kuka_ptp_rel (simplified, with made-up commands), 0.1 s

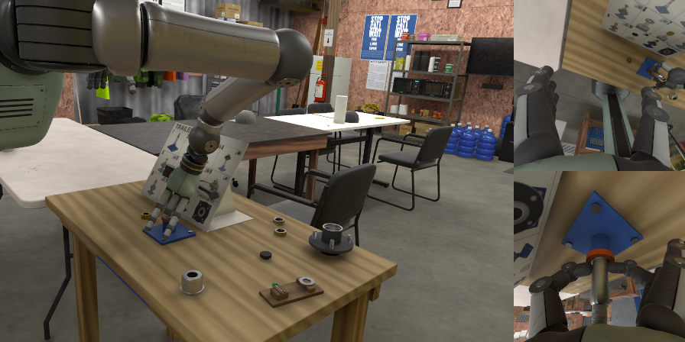R joints 89 35 -116 105 -47 8 -48, 447 -73 49, -13 37 -92, -90 -44 -5, 18, tips 0 -18 126, 23 97 134, 0 18 126, -23 94 137. L joints 139 31 -128 103 -72 37 -116, 520 207 356, 0 0 -100, 0 -100 0, 126, tips 0 76 145, 23 -74 147, 0 -74 147, -23 -74 147. Torso joints 655. Base. Camera -287 -749 459, 84 48 -27, 51 -86 6

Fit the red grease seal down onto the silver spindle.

R: PTP_REL {A1 2.35, A2 0.69, A3 0.51, A4 1.98, A5 -1.13, A6 0.99, A7 1.68}
R: GRIP(20.3)
L: PTP_REL {A1 0.21, A2 0.19, A3 0.08, A4 0.30, A5 -0.07, A6 -0.01, A7 0.12}
